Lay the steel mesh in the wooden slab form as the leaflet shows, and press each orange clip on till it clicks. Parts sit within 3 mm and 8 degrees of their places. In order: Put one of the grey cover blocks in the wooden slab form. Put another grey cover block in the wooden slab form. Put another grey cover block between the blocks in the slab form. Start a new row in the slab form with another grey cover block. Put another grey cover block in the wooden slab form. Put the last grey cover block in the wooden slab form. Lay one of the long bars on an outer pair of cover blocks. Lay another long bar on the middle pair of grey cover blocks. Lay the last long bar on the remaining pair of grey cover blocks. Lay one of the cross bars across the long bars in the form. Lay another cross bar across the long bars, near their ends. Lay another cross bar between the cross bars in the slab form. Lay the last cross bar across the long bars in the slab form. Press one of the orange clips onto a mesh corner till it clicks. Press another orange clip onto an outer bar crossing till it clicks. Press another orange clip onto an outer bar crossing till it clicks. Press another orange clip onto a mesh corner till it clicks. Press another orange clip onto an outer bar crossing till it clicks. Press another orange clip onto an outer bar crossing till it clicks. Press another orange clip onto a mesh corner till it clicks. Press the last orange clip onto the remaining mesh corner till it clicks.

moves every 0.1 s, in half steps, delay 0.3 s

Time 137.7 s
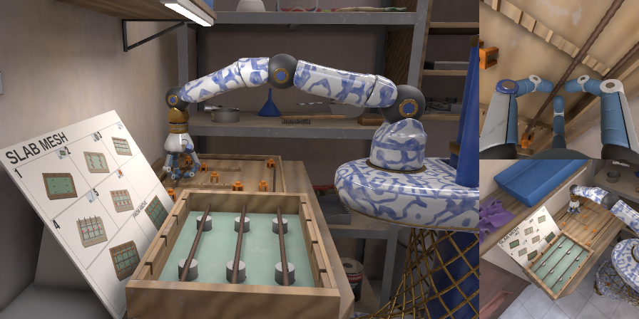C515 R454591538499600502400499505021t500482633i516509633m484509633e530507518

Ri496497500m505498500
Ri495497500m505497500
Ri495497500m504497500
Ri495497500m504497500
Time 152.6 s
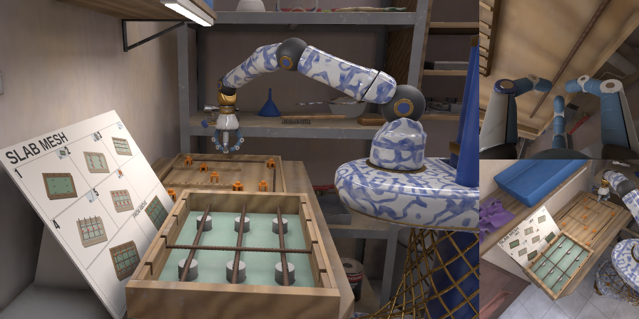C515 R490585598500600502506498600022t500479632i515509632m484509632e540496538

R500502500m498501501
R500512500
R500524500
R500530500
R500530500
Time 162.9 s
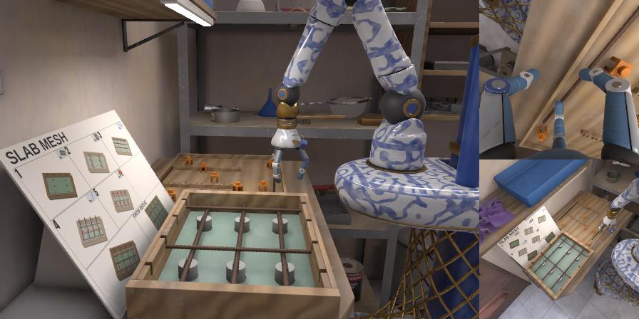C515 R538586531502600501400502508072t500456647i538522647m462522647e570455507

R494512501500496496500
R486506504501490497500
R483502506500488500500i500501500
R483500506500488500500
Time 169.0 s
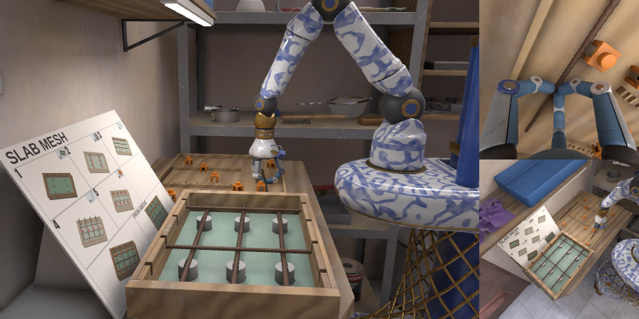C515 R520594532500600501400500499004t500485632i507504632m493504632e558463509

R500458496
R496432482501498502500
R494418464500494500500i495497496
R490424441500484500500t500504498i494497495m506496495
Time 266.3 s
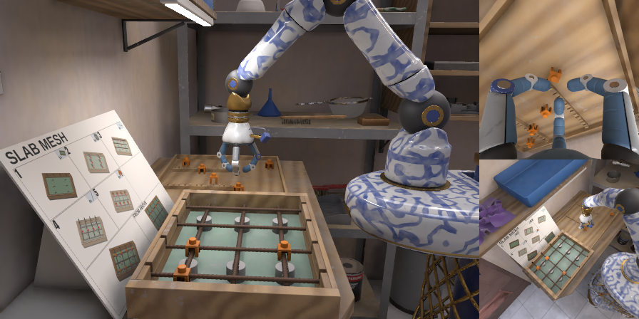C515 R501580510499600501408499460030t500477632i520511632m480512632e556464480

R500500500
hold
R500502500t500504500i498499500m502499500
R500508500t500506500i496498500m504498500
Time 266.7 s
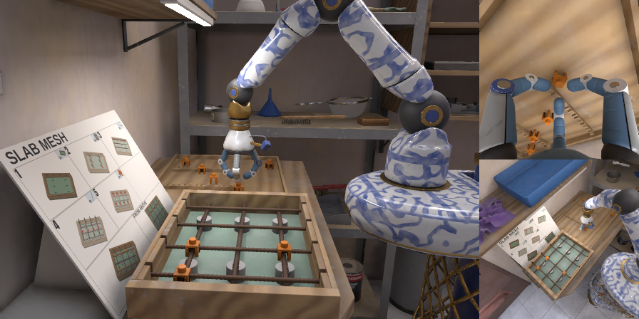C515 R501583510499600501408499460030t500477632i520511632m480512632e554465481

R498518501
R498522501502500499500t500504500i496498500m504498500
R500522500t500503500i496498500m504497500
Rt500503500i496498500m504497500
R500504500t500503500i496498500m504497500
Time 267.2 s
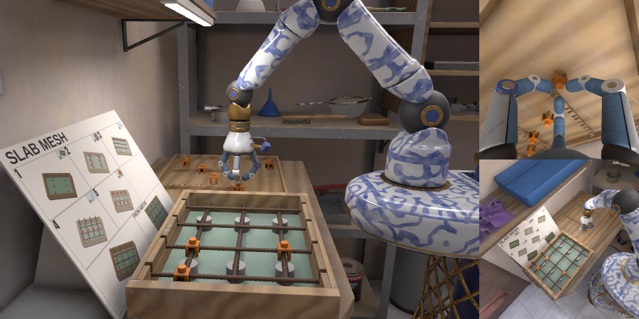C515 R500586510499600501408499460021t500482632i516509632m483510632e552467481

Rt500504500i496498500m504498500
Rt500504500i496498500m504498500
Rt500499500i501500500m502499500
Rt500506495i491494493m510494493
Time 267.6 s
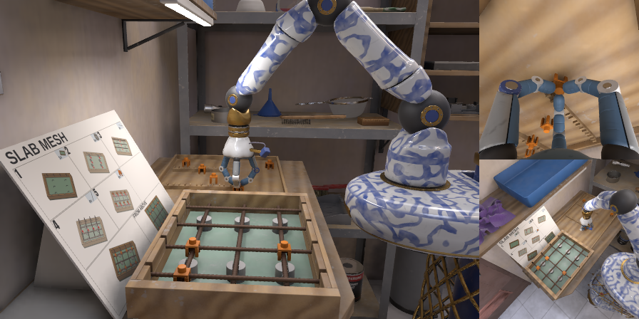C515 R501588510499600502408500460012t500486633i512507632m488507633e551468481

Rt500514489i481489483m519489483
Rt500516488i480488481m519489481
Rt500513491i482490485m517491485
hold
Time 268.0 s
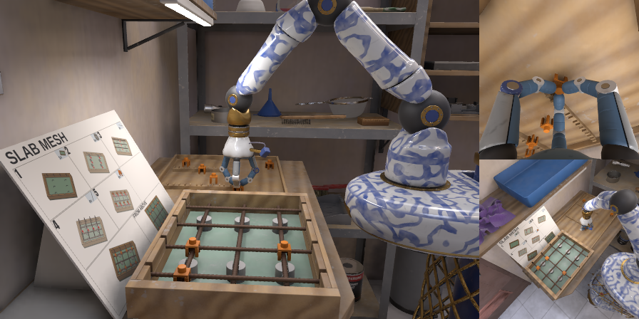C515 R500588510499600502408500460009t500487632i511506632m490505632e551468481

R500498500
R502482499e506494491
R501462494e517484485
R503438482
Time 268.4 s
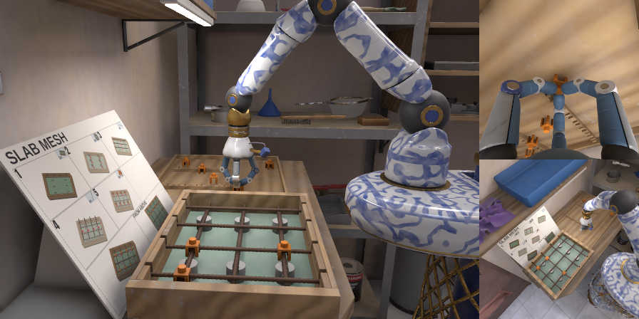C515 R500588510499600502408500460008t500487632i511506632m490506632e551468481

R505424462499498498500
R510430433499492498500t500514489i481489483m518490483
R514446407499486498500t500516488i479488480m520488480
R517468386500478500500t500517486i477487477m522487477
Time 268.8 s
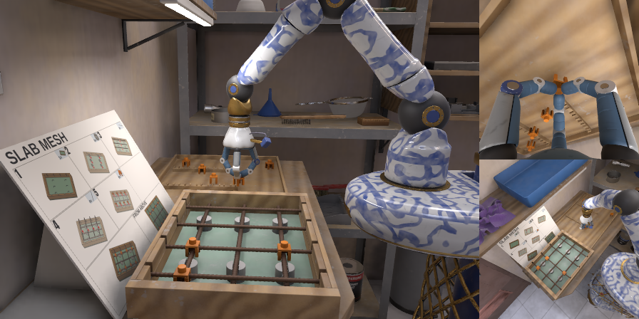C515 R501577506499600502409500459008t500487632i511506632m490506632e557462477

R519484374500472500500t500518485i476486476m523487476
R519496366499468498500t500517487i478487478m522488478
R519500366499468498500t500514490i481489483m518490483
R519500366499468498500
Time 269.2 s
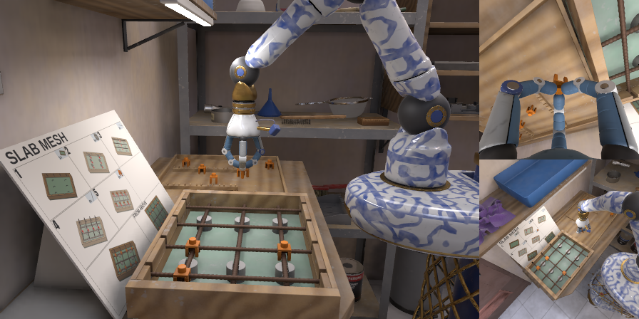C515 R504569484498600502415499447008t500487632i511506632m490506632e567456469

R521498365499468498500t500513490i482489484m517490484
R520500368499468498500
R520500368497468499500e508504455
R522500367498466501500
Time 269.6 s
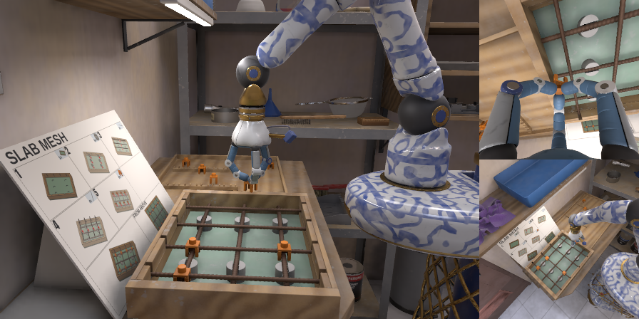C515 R508569456499600502430500428008t500487632i511506632m490506632e571454461

R520498368498466501500t500514490i481488483m518490483
R519498371498468501500t500513490i483489484m517490484
R519500366497468499500t500515489i480488482m519489482
R519502366497468499500t500514490i481488483m518490483
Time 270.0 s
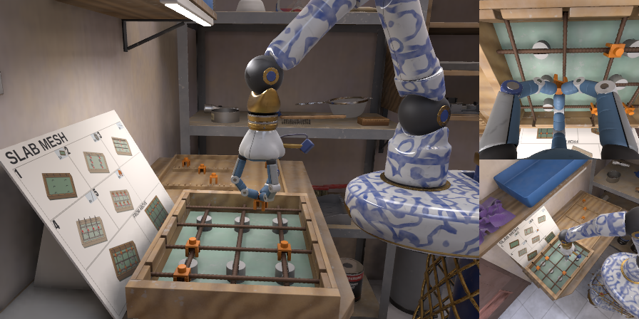C515 R512569429498600501449500414008t500487632i511506632m490506632e572456451

R518504369498470501500t500516488i479487480m520488480
R517510379498478501500t500517486i477486477m522487477
R517518394498486501500t500518485i476486475m523487475
R512528424
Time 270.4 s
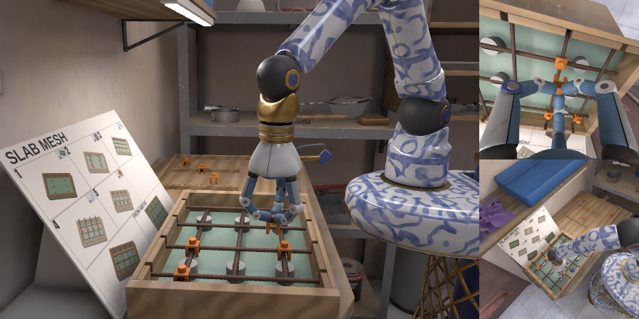C515 R516570398498600501472500404008t500487632i511506632m490506632e571461441

R506532456
R501522483
Rt500515489i480487481m520488481
Rt500513491i483489484m517490484
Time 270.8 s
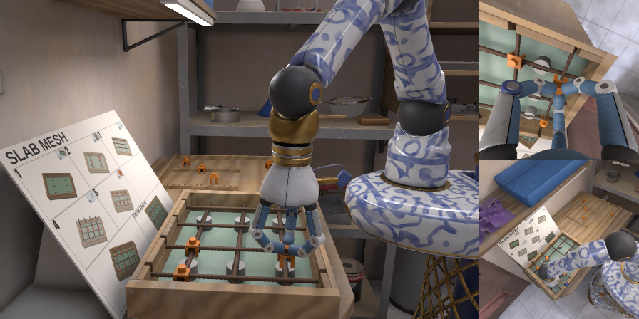C515 R519575384498600500476500403008t500488632i511506632m490506632e568467431

hold
R500502500
R501512502
R499522503
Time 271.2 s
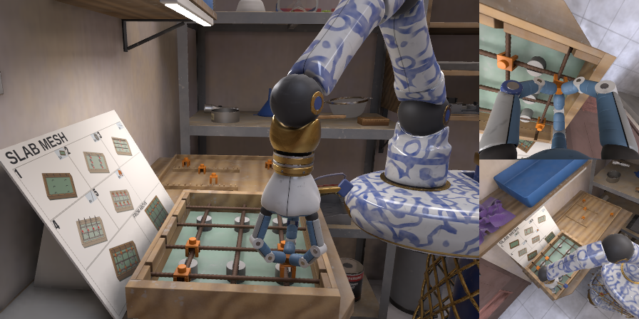C515 R519576383498600500476499403008t500487632i511506632m490506632e568468431

R499528503
R500528500
R500524500
R500518500
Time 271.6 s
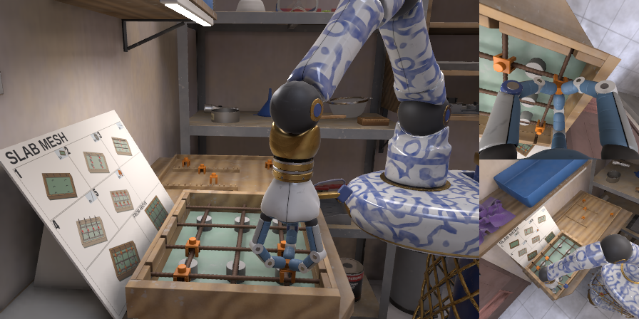C515 R519579384498600500476499403008t500487632i511506632m490506632e567469430

R499516503t500515489i480488482m519489482
R501520502t500516488i478486479m521488479
Rt500518486i476485476m523486476
R498516501i476486477
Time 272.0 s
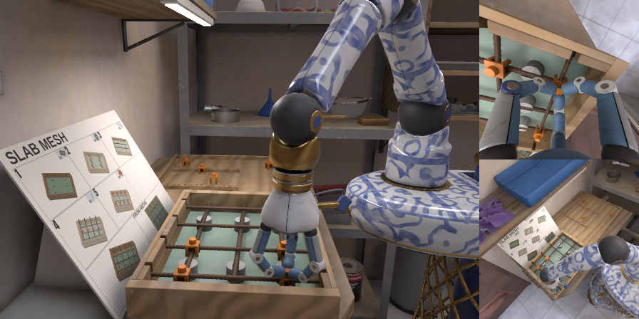C515 R519582384498600499476499403008t500487631i511507631m490506631e566470429

R498506501
R499498503
R499496503
hold
hold
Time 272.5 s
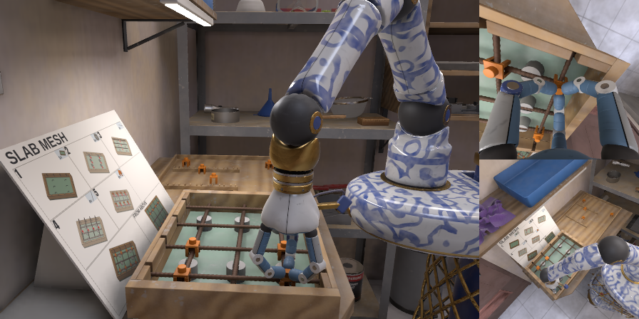C515 R519582384498600500476499403008t500488632i511507632m490506632e566470429

Rt500510493i486492489m513492489
R498498501t500499500i499500500m501500500
Ri501500500m499500500
Rt500498500i501501500m498501500
Rt500498500i502501500
R499498503t500497500m498501500
R499482510t500492500i508504500m492505500e508490505
R494466525i509505499e512480516
